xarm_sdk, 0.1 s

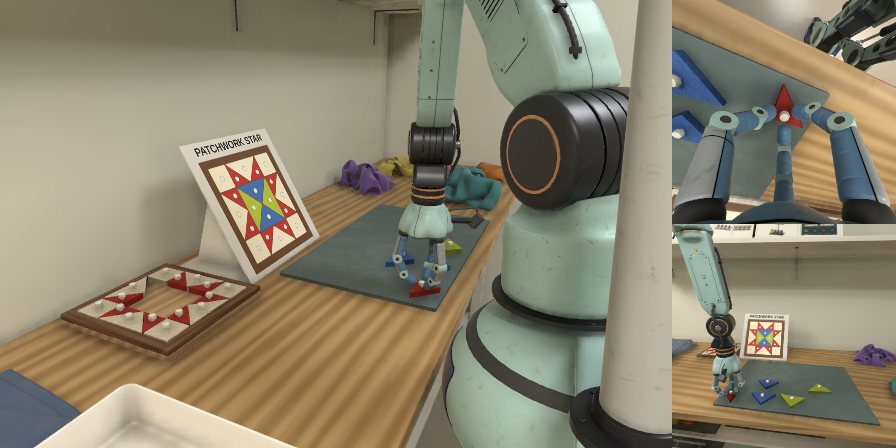R 205 -236 39, -1 0 -100, 13 99 0, 22, tips 0 -19 146, 17 10 147, -16 10 147. Base. Camera -2 550 419, 42 -85 -33, -90 -45 1
arm.set_servo_cartesian([204.6, -236.3, 39.0, 180.0, -0.4, 172.3])
arm.set_gripper_position(133)
arm.move_thumb(0.0, -19.0, 146.3)
arm.move_index(16.6, 9.9, 146.5)
arm.move_middle(-16.3, 9.6, 147.0)
base.move(0.0, 0.0, 0.0)

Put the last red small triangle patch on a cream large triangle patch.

arm.set_servo_cartesian([204.7, -236.1, 38.4, 180.0, -0.3, 172.3])
arm.set_gripper_position(134)
arm.move_thumb(0.0, -19.1, 146.2)
arm.move_index(17.3, 10.4, 146.5)
arm.move_middle(-16.2, 9.7, 147.0)
base.move(0.0, 0.1, 0.0)
